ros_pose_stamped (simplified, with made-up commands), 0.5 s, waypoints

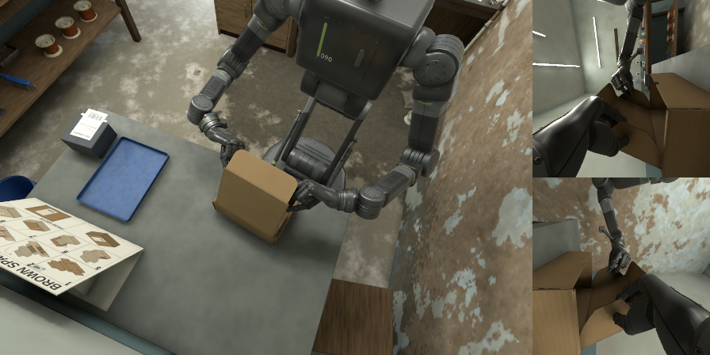R 463 -113 153, 76 52 -39, -35 83 43, 3, tips 13 34 124, 24 53 125, 6 52 124, -10 43 56, -22 42 51. L 462 76 152, 78 -49 -39, 32 85 -43, 2, tips 13 -36 124, 24 -53 126, 6 -53 124, -10 -43 56, -22 -42 51. Base. Camera 724 132 900, -37 -19 -91, -53 85 4
right_pose: {position: {x: 0.4634, y: -0.1131, z: 0.1535}, orientation: {x: -0.046, y: 0.832, z: 0.284, w: 0.474}}
right_gripper: {position: 0.0030}
right_thumb: {thumb_x: 0.0135, thumb_y: 0.0344, thumb_z: 0.1241}
right_index: {index_x: 0.0238, index_y: 0.0531, index_z: 0.1250}
right_middle: {middle_x: 0.0058, middle_y: 0.0516, middle_z: 0.1241}
right_ring: {ring_x: -0.0103, ring_y: 0.0431, ring_z: 0.0559}
right_little: {little_x: -0.0220, little_y: 0.0416, little_z: 0.0511}
left_pose: {position: {x: 0.4618, y: 0.0760, z: 0.1521}, orientation: {x: 0.032, y: 0.833, z: -0.276, w: 0.479}}
left_gripper: {position: 0.0023}
left_thumb: {thumb_x: 0.0134, thumb_y: -0.0356, thumb_z: 0.1242}
left_index: {index_x: 0.0244, index_y: -0.0533, index_z: 0.1255}
left_middle: {middle_x: 0.0061, middle_y: -0.0525, middle_z: 0.1243}
left_ring: {ring_x: -0.0103, ring_y: -0.0429, ring_z: 0.0560}
left_little: {little_x: -0.0219, little_y: -0.0418, little_z: 0.0512}
base: {forward: 0.0000, left: 0.0000, turn_left: 0.000}

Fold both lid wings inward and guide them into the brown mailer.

right_pose: {position: {x: 0.4425, y: -0.1202, z: 0.1171}, orientation: {x: -0.180, y: 0.787, z: 0.279, w: 0.520}}
right_gripper: {position: 0.0000}
right_thumb: {thumb_x: 0.0172, thumb_y: 0.0517, thumb_z: 0.1190}
right_index: {index_x: 0.0221, index_y: 0.0458, index_z: 0.1223}
right_middle: {middle_x: 0.0057, middle_y: 0.0492, middle_z: 0.1229}
right_ring: {ring_x: -0.0105, ring_y: 0.0434, ring_z: 0.0558}
right_little: {little_x: -0.0215, little_y: 0.0416, little_z: 0.0510}
left_pose: {position: {x: 0.4397, y: 0.0818, z: 0.1152}, orientation: {x: 0.167, y: 0.792, z: -0.269, w: 0.522}}
left_gripper: {position: 0.0000}
left_thumb: {thumb_x: 0.0190, thumb_y: -0.0539, thumb_z: 0.1181}
left_index: {index_x: 0.0217, index_y: -0.0457, index_z: 0.1224}
left_middle: {middle_x: 0.0059, middle_y: -0.0481, middle_z: 0.1219}
left_ring: {ring_x: -0.0106, ring_y: -0.0425, ring_z: 0.0555}
left_little: {little_x: -0.0214, little_y: -0.0413, little_z: 0.0516}
base: {forward: 0.0001, left: 0.0000, turn_left: 0.000}
